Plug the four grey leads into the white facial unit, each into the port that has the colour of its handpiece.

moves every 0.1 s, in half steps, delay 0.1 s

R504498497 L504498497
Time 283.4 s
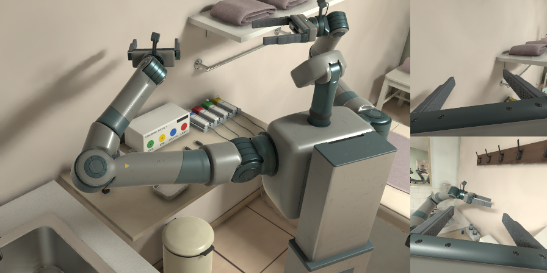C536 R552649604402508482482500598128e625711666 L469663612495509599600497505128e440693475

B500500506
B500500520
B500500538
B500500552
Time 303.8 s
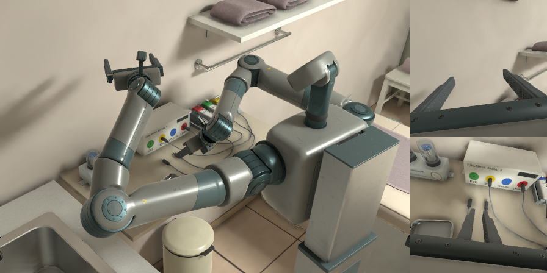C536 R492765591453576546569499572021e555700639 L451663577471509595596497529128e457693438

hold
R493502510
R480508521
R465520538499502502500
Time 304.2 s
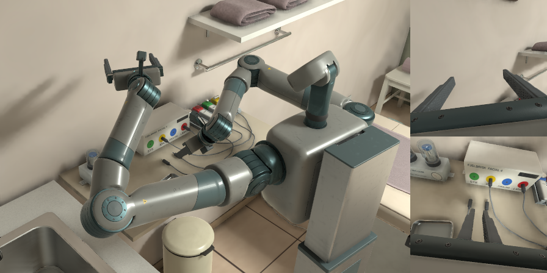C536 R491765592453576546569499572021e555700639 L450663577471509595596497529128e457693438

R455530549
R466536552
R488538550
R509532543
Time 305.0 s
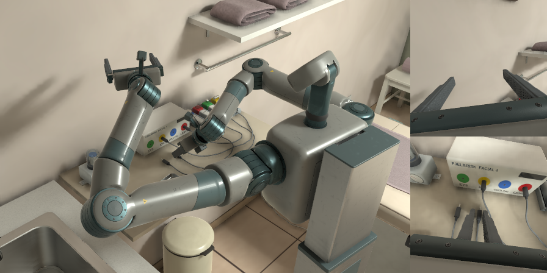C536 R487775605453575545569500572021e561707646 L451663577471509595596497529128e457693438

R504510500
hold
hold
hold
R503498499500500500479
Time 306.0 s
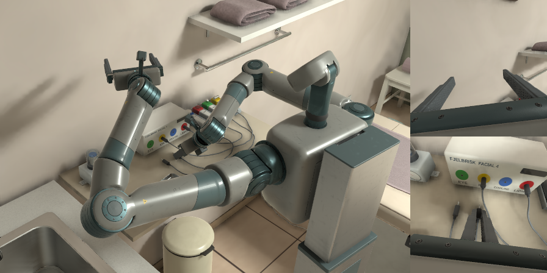C536 R487777605453575546569500572012e561709646 L450663577471509595596497529128e457693438

R499484502
R493470501e497476496
R478456495
R461452489
R440460481
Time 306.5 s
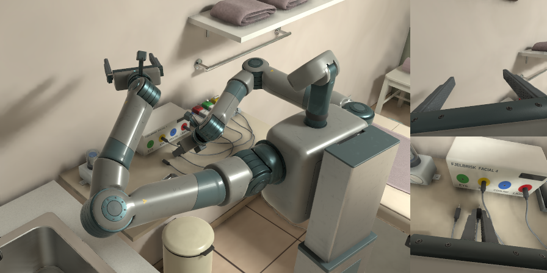C536 R485774605453575546570500572012e561706646 L451663577471509595596497529128e456693438

R430470475
R433482477
R447488480
R468492488
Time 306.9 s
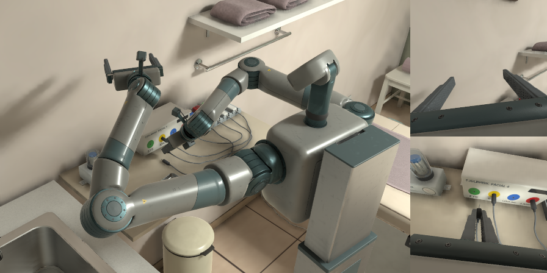C536 R475769602453576546570500572012e555703639 L450663577471509595596497529128e456693438

hold
hold
hold
hold
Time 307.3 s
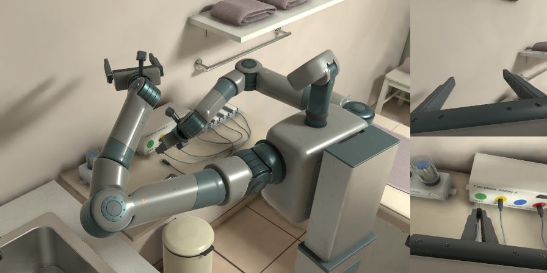C536 R470768600453575545569500572012e553703637 L451663577471509595596497529128e456693438

hold
R490496511500498500500
R480496521
R474496529
R475498527
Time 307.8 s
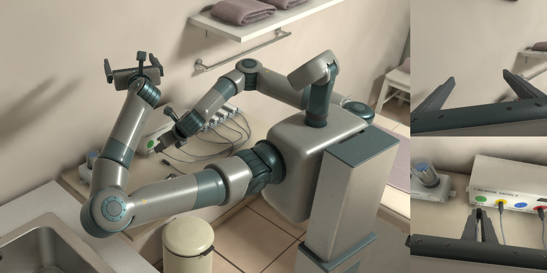C536 R468768602453576545569500572012e553703637 L451663577471509595596497529128e456693438

R477498527
R478498525
R478496525
R476496526
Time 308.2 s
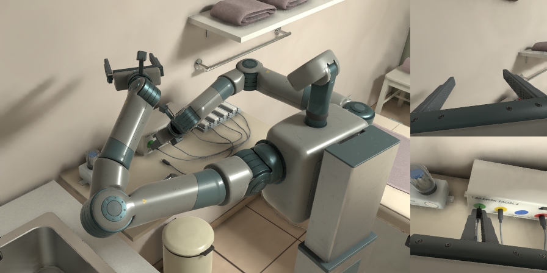C536 R464768606453576545569500573012e554704638 L451663577471509595596497529128e456693438

R480498521
hold
hold
hold
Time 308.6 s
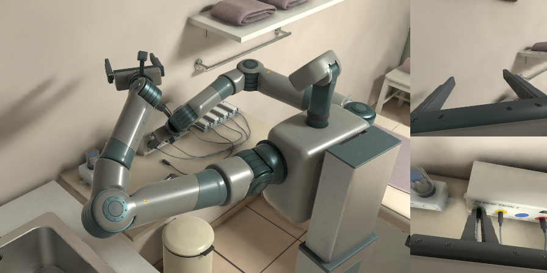C536 R463768607454577544569500572012e554704638 L451663577471509595596497529128e456693438

R495496506
R503496499e502494501
R504496497e499490497
Re499492497
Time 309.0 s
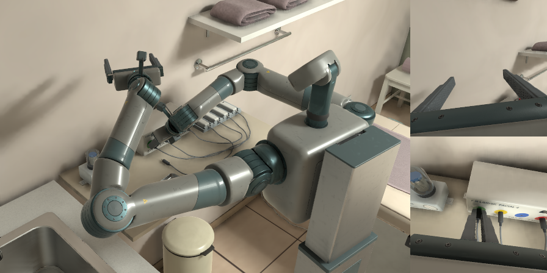C536 R463768607454577544569500572012e554704638 L451663577471509595596497529128e456693438

hold
R503496499
hold
hold
R503496499502500501516
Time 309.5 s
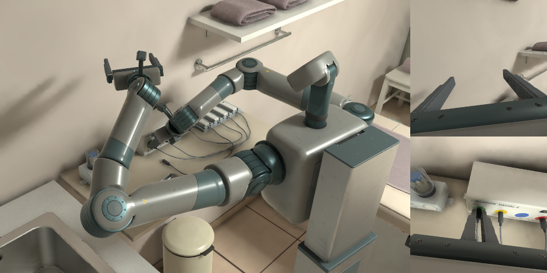C536 R463768607453576545569500572012e554703638 L450663577471509595596497529128e457693438

hold
hold
hold
R506492496
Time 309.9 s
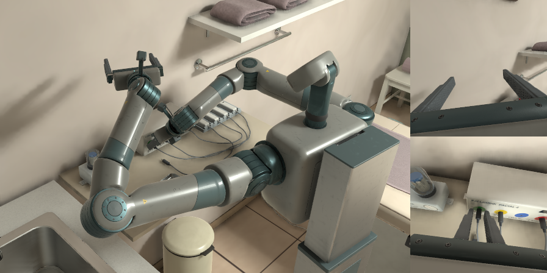C536 R463768607453576546569500572028e554703637 L450663577471509595596497529128e457693438

R511480492
R522466480
R536452460
R550460438500500500496
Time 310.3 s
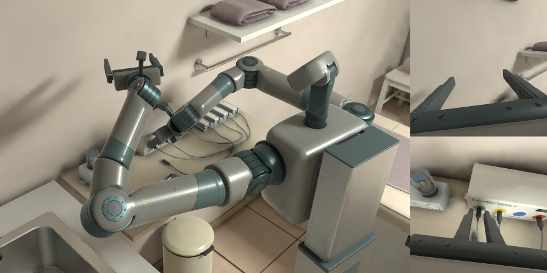C536 R465765605453576545569500572028e554701637 L450663577471509595596497529128e457693438

R559480416
R565506403498500499497
R565520399
R559520411
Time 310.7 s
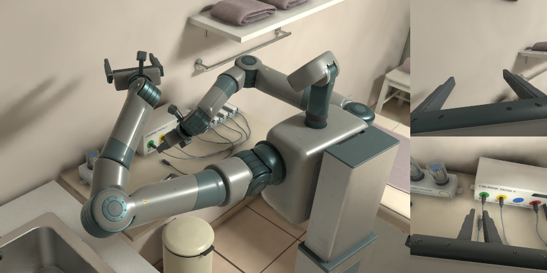C536 R474762592452576545569500572021e552699634 L451663577471509595596497529128e457693438

R546516432
R532510456
hold
hold
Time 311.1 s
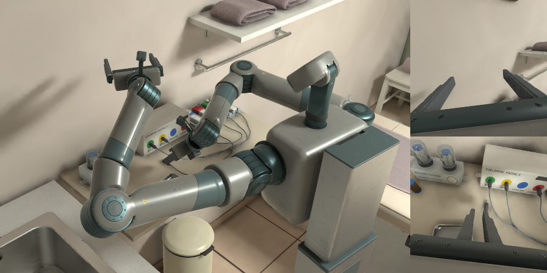C536 R481765581453576545569500572021e547701628 L450663577471509595596497529128e457693438

hold
R503498499
hold
R500498500
R493500510
R481506520
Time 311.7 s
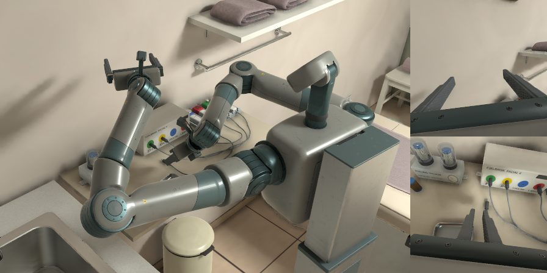C536 R481765580453576545569500572021e547701627 L450663577471509595596497529128e457693438

R465520538
R457532550
R468538553e511518519
R488536550
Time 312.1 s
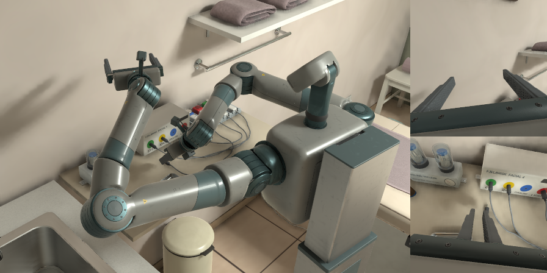C536 R475769586453576545569500572021e548703629 L450663577471509595596497529128e457693438

R509530543500500500500
R520526535
R520524522
R512526511
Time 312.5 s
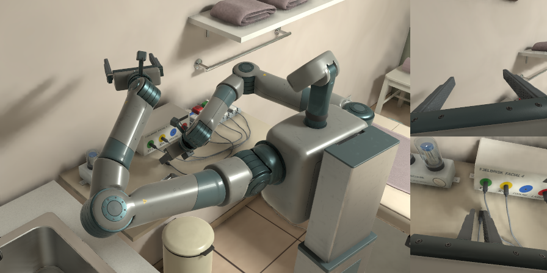C536 R476774594453576545569500572021e551705634 L451663577471509595596497529128e457693438

R505520503
hold
hold
hold
